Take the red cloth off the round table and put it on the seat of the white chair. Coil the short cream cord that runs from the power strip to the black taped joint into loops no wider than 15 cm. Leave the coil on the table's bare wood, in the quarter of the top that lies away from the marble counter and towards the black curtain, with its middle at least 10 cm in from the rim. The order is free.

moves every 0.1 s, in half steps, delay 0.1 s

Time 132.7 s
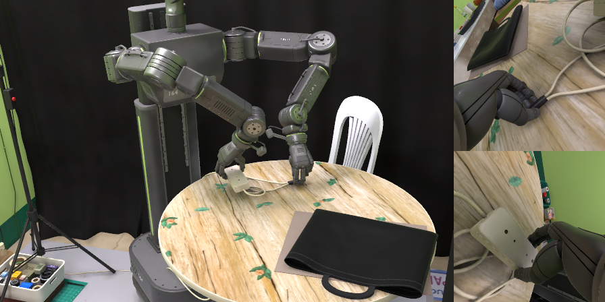C524 R495683618516590541403523488041t513512605i520565605m507566605r491536547l481535542e451594601 L544692617498599511478489597008t514472604i520452605m504452605r491464547l482465543e573607692

R520504514497568495500 L499498514500490500500
R528504513497574495500e481518484 L499500514500490500500
R535504508499578496500e475532479 L499498514500492500500
R540504503501578496500e475538479 L499498514
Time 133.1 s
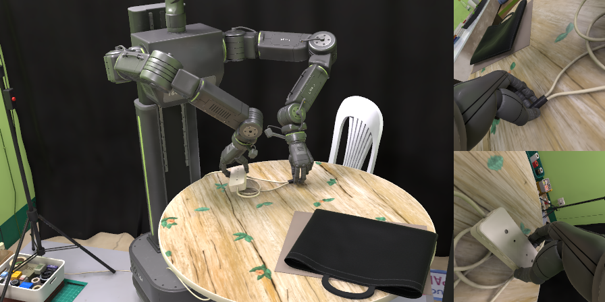C524 R500684619532590530407525525041t513512605i520565605m507566605r491536547l481535542e448596599 L544692620497599510472489596008t514472604i520452605m504452605r491464547l482465543e573608694

R545504496500578498500e488526490 L500498512
R550502491502578498500e497520495
R556498484509578494500e495516495 L497500506500504500500t501479492m501508496
R561492477516578489500e484524489 L495498503500508500500
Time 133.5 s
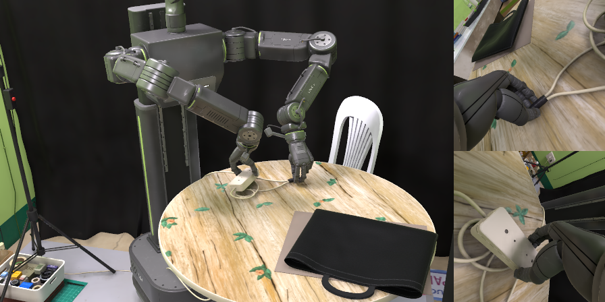C524 R510685617544589513431525568041t513512605i520565605m507566605r491536547l481535542e446600597 L544692621497599510473489596008t513472604i520452605m506452605r491464547l482465543e574608695

R563486469520576481500e477530484 L493498503500514500500
R560484462522574480500e473530483 L493498503500516498500
R552486461520572481500 L493500503500514498500
R544490461517570485500 L495498505500508500500
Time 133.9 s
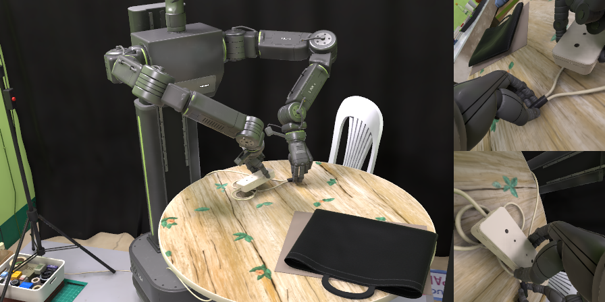C524 R520683611556583501467520592041t513512605i520565605m507566605r491536547l481535542e442604595 L544692621498599511480489597008t513472604i520452605m506452605r491464547l482465543e574607695

R535496464514564492500 L494498509500492500500
R529502467514560499500 L494498513500474500500
R524506468518556503500 L490500519500452500500
R520506469521554506500 L490500521500438500500
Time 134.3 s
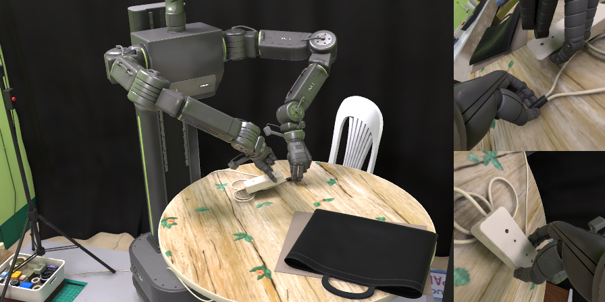C524 R525683606555583490497513599041t513512605i520565605m507566605r491536547l481535542e440606594 L543692623497599510469489594008t513472604i520452605m506452605r491464547l482465543e574609696

R514504470522552504500 L488498520500434500500
R510504469522548502500 L489498518500438498500e492520476
R506502469521548498500 L488498512500450498500e491512472
R503500470518546493500 L487500504500462498500e490506468
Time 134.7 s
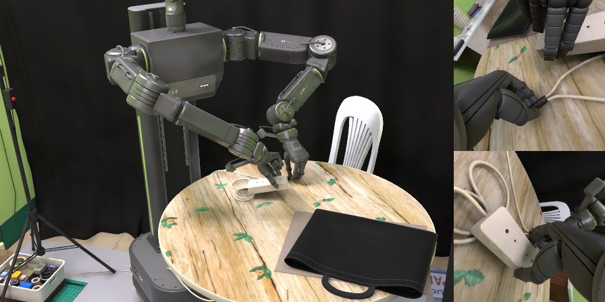C524 R527684600550586486525501597041t513512605i520565605m507566605r491536547l481535542e438609593 L541692626494599509438489578008t513472604i520452605m506451605r491464547l482465543e573612693

R499494471516544489500 L485500491500472500500
R495494471513544486500 L485500481500478500500
R495492473511542484500 L485498473500482500500
R493494474507540485500 L483498470500486500500
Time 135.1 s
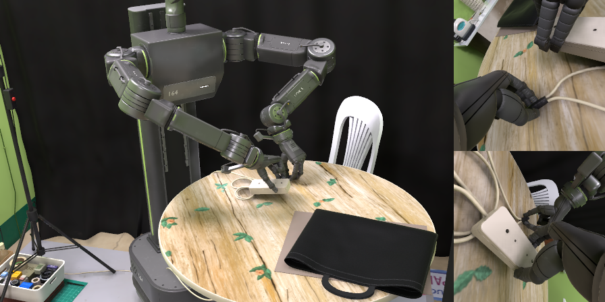C524 R528683595551584480548491587041t513512605i520565605m507566605r491536547l481535542e432611591 L539692624492599508428489568008t512472604i520452605m507451605r491464547l482465543e571613688

R494494479504538489500 L485498473500490500500
R493496480501536492500 L484500477500494500500
R499496484501536496500 L485500481e487496471
R503498484500534500500 L487500483t504479492e485494471
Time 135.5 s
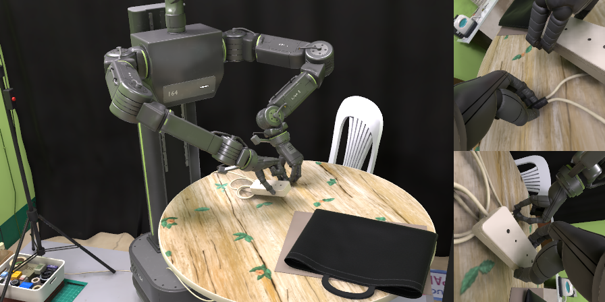C524 R527683591550581471565486575041t513512605i520565605m507566605r491536547l481535542e428611590 L537692619492599507425489565008t512472604i520452605m507451605r491464547l482465543e569614683

R509500483500534502500 L486498485e487490473
R513500482499532504500 L488498486e487486473
R519502483499532504500 L486500487
R523502484501530506500 L486500489
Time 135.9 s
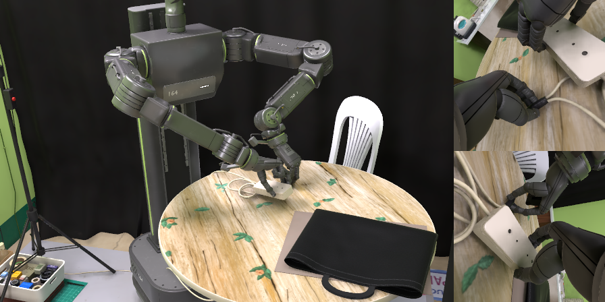C524 R529683588543582462578488561041t513512605i520565605m507566605r491536547l481535542e432607591 L535692617492599507425489565008t512472604i520452605m507451605r491464547l482465543e567612679

R529502485500530510500 L485500491
R531502485502528513500 L487500494500502500500
R533504488501526514500 L487500496
R530502489501522514500t506542483i498479495m498478492 L489498496500504500500t505479492i498510496m498510496
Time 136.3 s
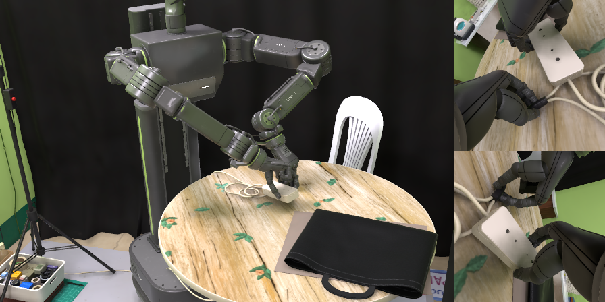C524 R534685585529585457588493547041t513512605i520565605m507566605r491536547l481535542e443601596 L533692615492599507425489565008t512472604i520452605m506451605r491464547l482465543e566612677

R526500491500516512500 L488498498
R520500493500512510500
hold
hold
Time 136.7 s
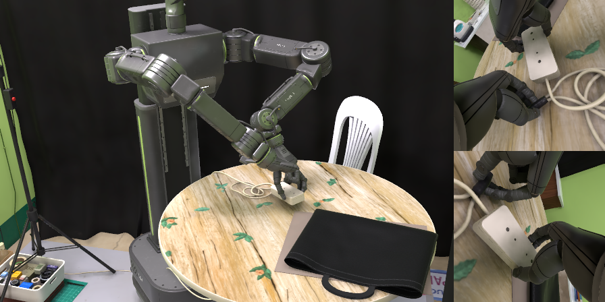C524 R537685584522587456591498541041t516512605i520566605m506566605r491536547l481535542e452597601 L532692615492599508426489566008t513472604i520452605m505451605r491464547l482465543e565612676

Rt503541484m499479493
hold
hold
hold
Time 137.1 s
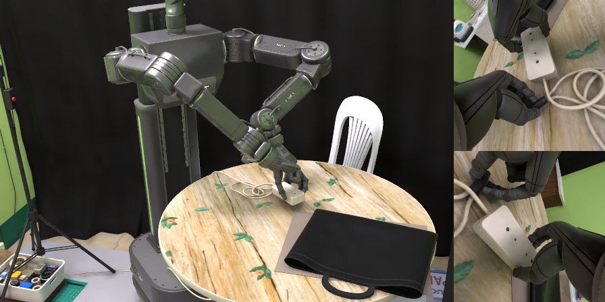C524 R537685584522587455591498541041t516512605i520566605m505566605r491536547l481535542e452597602 L532692615492599508426489566008t513472604i520452605m505451605r491464547l482465543e565612676

Rt502541484
hold
L498500502
R490494500496504501500 L500500512498498498500
